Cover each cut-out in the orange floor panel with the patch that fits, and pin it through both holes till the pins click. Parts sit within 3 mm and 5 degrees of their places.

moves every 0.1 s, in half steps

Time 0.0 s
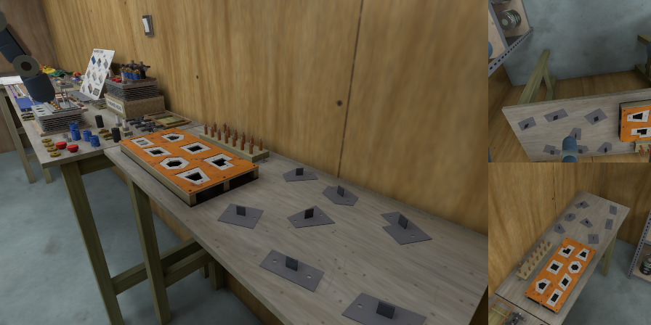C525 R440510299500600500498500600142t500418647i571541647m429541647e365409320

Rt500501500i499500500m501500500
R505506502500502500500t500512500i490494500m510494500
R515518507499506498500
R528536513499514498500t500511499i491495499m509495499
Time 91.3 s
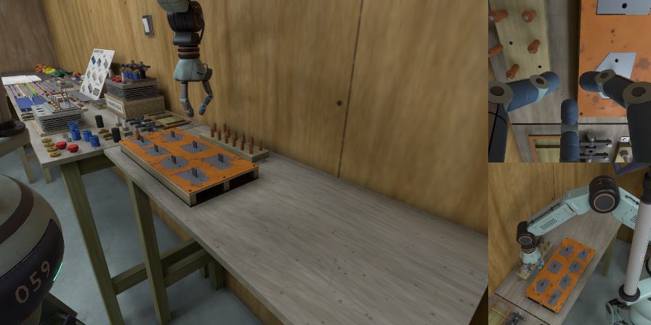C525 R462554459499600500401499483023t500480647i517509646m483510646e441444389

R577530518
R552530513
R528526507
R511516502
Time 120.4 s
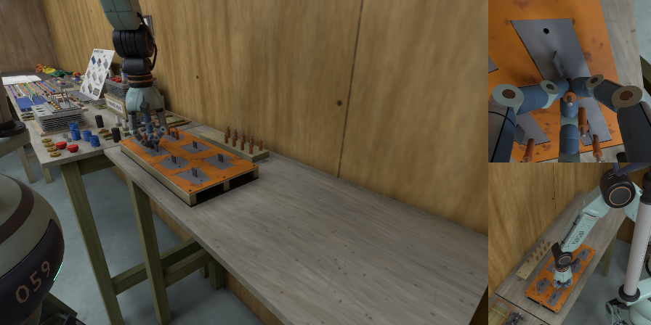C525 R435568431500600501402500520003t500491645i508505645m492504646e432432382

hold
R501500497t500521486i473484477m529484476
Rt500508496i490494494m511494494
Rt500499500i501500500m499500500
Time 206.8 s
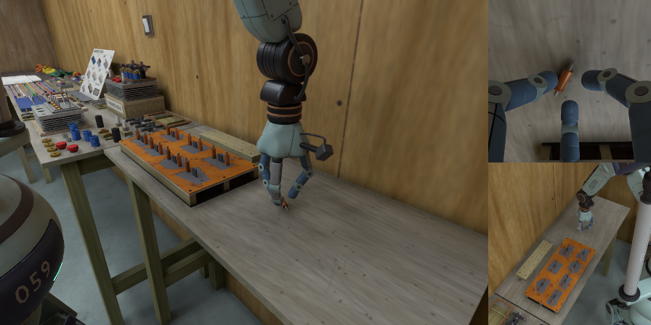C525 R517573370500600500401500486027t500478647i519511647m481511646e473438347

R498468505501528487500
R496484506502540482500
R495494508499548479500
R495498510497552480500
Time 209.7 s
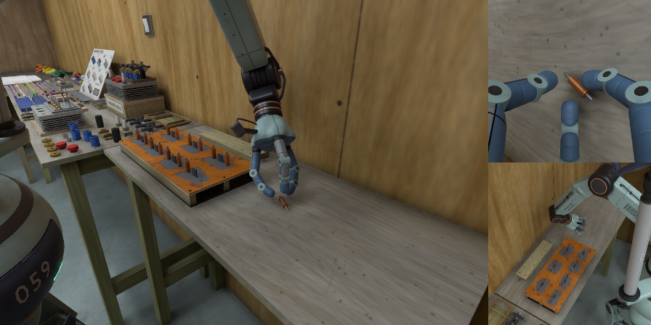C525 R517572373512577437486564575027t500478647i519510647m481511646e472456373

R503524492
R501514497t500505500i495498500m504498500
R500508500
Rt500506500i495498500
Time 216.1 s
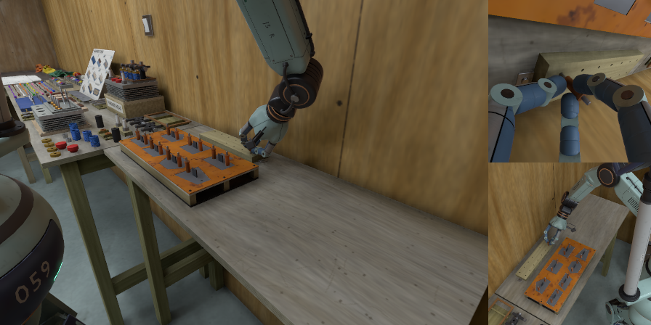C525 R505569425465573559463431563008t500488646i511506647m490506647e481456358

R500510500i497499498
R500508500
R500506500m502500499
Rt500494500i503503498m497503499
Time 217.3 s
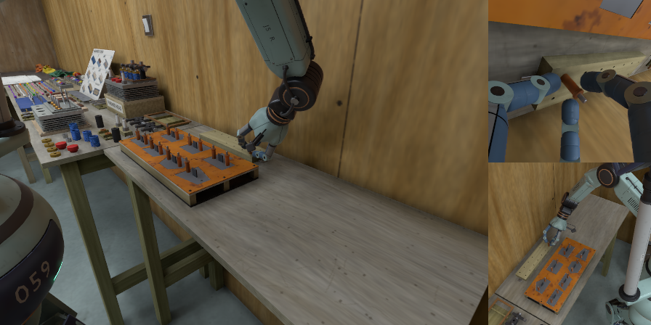C525 R505570425465573559463431562023t500482646i517510646m483510646e481456358

R505500492t500494502
R510500486
R514498480
R514492475t500501500
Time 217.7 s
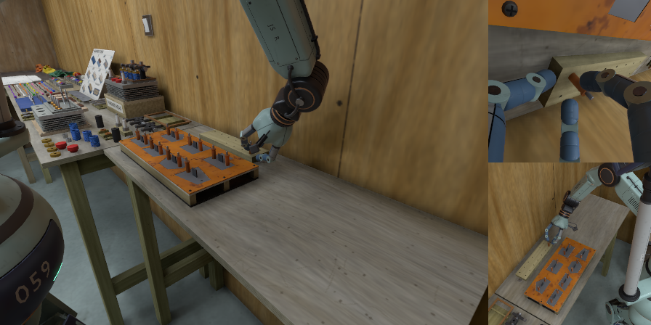C525 R507570421465573559463431562026t500476648i517510646m483510646e482456356

R510486481t500504499
R505478492497498499500
R500462500489492493500
R495452508481486488500
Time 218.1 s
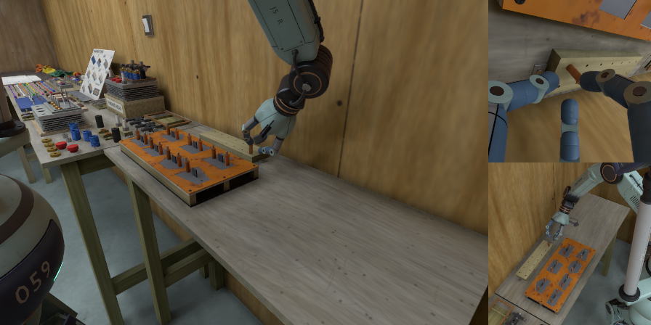C525 R508564420465577554458436564023t500480647i517510646m483510646e480452355

R489458517471482481500
R485472523467478476500
R486484526465476470500
R486496525465476468500
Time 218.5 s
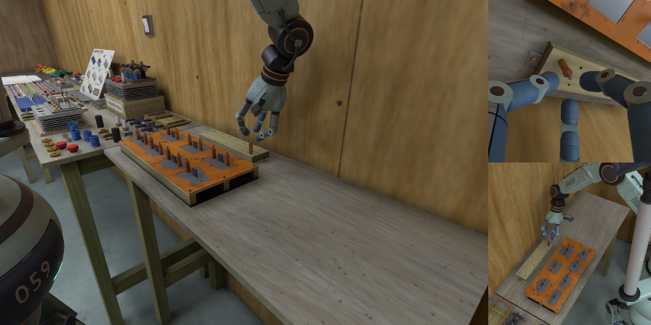C525 R505559423473591532440458568023t500480647i517509646m483510646e471445362

R486500525466476466500
R487502522468476465500
R491508516472482470500
R493512511478490476500
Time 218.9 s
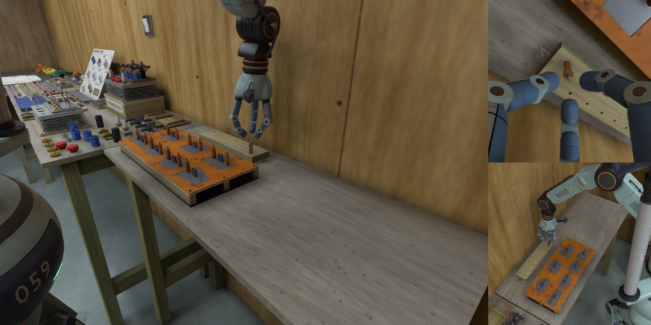C525 R503560427493600506423491563023t500480647i517509646m483510646e464443371

R498508505488496485500
R498504501495498493500
hold
hold
hold
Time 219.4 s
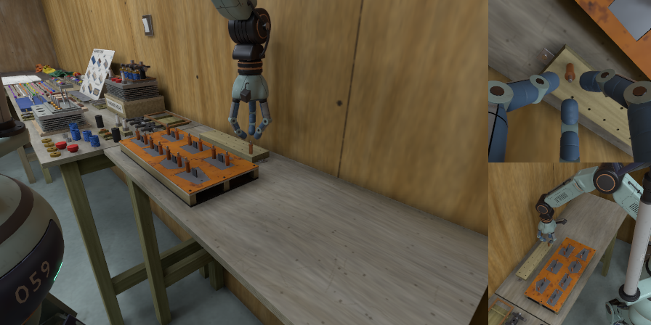C525 R503561427500600500421500562023t500480647i517509646m483510646e462444373

R500512500
R500524500
R500534500
R500536500t500505500i496498500m503498500
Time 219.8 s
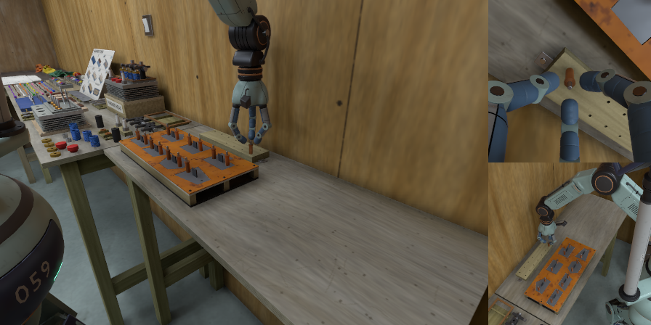C525 R503566427500600500421500562023t500480647i517509646m483510646e463446375

R500532500
R500524500t500505500m504498500
Rt500505500i496498500m504498500
Rt500505500i496498500m504498500
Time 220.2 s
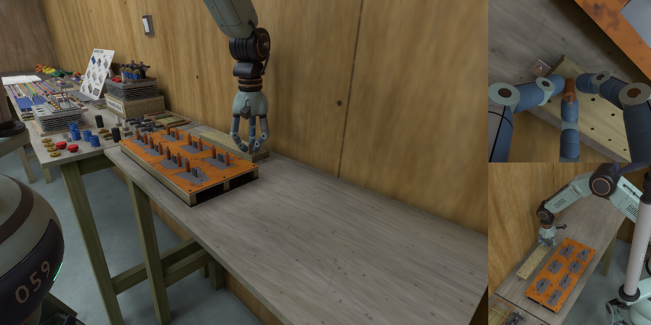C525 R503571427500600500421500562015t500485647i514508646m486508646e464449376

R500500500t500505500m504498500
Rt500505500i496498500m504498500
Rt500500499i496498500m499500500
Rt500505497i494497497m506496497
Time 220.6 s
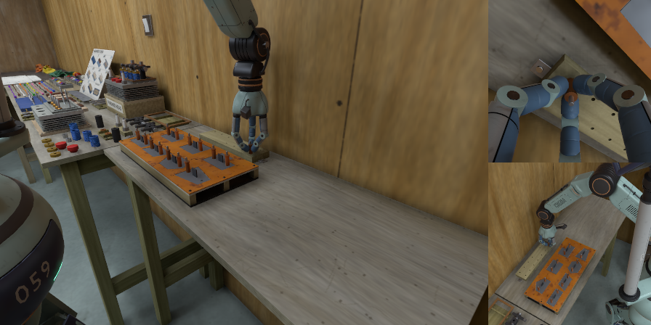C525 R503571427500600500422500562007t500490647i511506647m489507647e464449376

R500498500t500515491i483490488m518489488
R500488500t500520489i478487483m524486483
R499470498t500518489i480488484
R493448488t500517490i480488485
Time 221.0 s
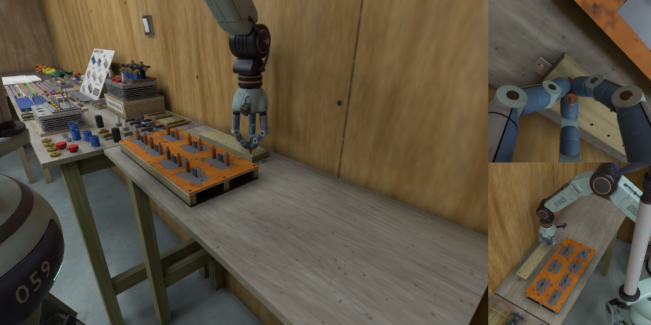C525 R503568427500600500422500562004t500492646i508505646m490506646e463447375

R484434474
R470436454
R459448436t500518489i479488484m524486482
R455462425
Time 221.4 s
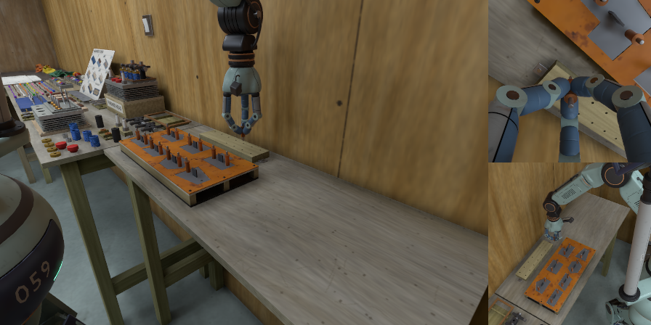C525 R497555418500600501422500562004t500492646i508505645m490506646e457434366

R450474418t500520487i476486481m527485479
R449488417t500522486i473485478m530484476
R449498417t500523484i472484476m531483474
R447510417
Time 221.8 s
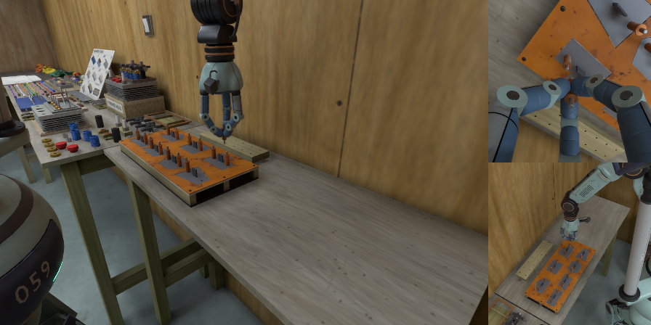C525 R488551402500600501422500562003t500492645i508505645m490506646e450423355

R450520418t500523485
R457534431t500517490i478488483m525486481
R466546444t500515491i480490485m523487483
R479544467m522486483
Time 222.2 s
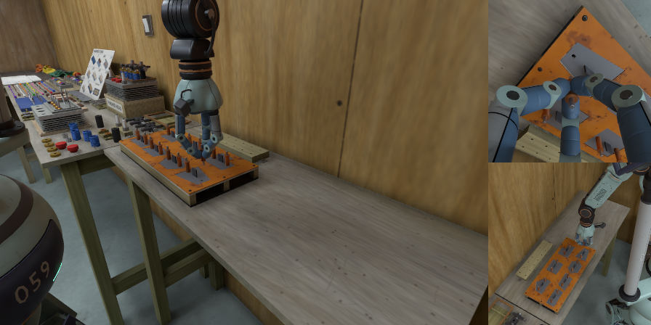C525 R477558384500600501422500562003t500492645i509504645m491506646e449420350

R491534488i479490485
R499518496
R500506500
R500500500
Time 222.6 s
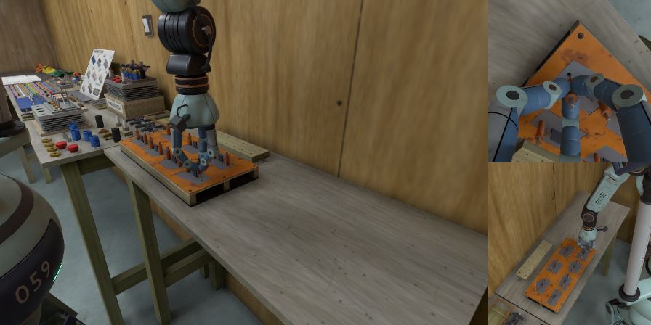C525 R475563383500600500421500562003t500492645i509504645m491506646e452422352

Ri478491486
hold
R503504501
R504506500
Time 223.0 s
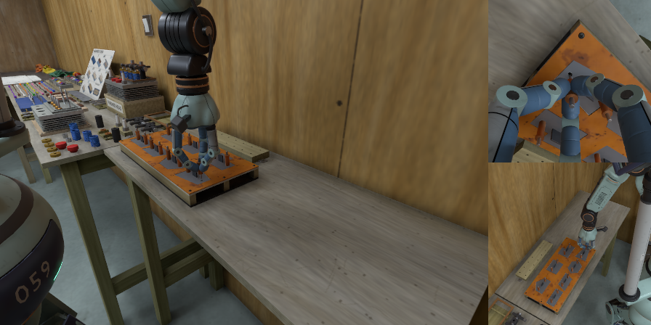C525 R476563383500600500422500562003t500492645i509504645m491506646e452422352

R504512500
R500516500
R500518500
R500520500t500516491i476491484m523484482
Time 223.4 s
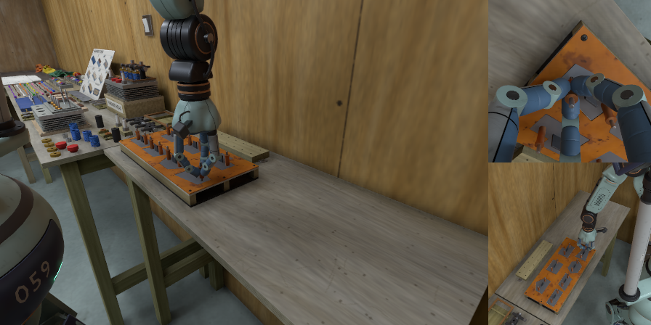C525 R476566383500600500422500562003t500492645i509504645m491506646e454424354

R500526500t500519489i474489481m526483479
R499528498t500521487i471488478m528482476
R499526498t500523484i472485477m529483475
R498518501m529483476
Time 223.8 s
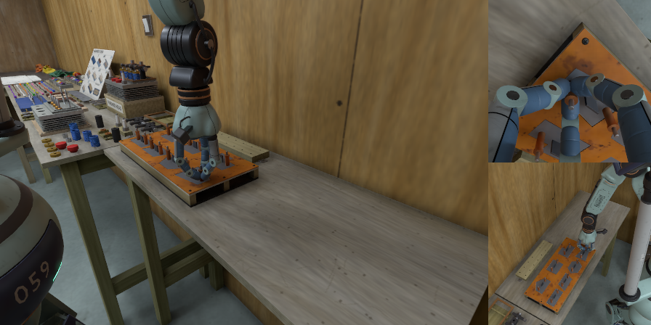C525 R476568383500600500422500562002t500493645i509504644m491506645e455426355

hold
hold
R500506500
R500496500
hold
